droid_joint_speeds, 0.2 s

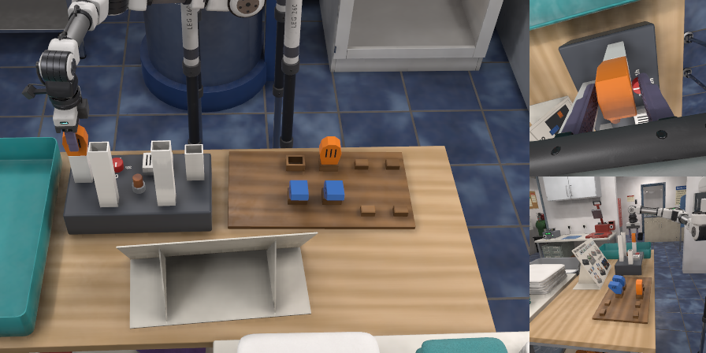R joints 80 100 -83 72 98 -100 -96, 681 -419 233, 0 0 -100, -100 1 0, 48. Torso joints 683. Base. Camera 1937 -79 1541, -65 6 -76, 6 100 3

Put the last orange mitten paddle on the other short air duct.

[-0.08, 0.14, 0.14, -0.17, 0.06, -0.20, -0.05, 0.56, 0.000, 0.000, 0.000, 0.00]
